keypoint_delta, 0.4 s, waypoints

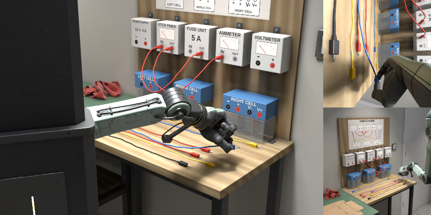R 211 534 1171, 71 69 -13, 20 -3 98, 0, tips 21 43 128, 25 68 131, 8 52 78, -13 50 69. Base. Camera 592, 0 33 94, 100 0 0

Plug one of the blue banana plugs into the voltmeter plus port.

R525405475507499565491501565t505517490i503484490m500502499r500502498 B500500500
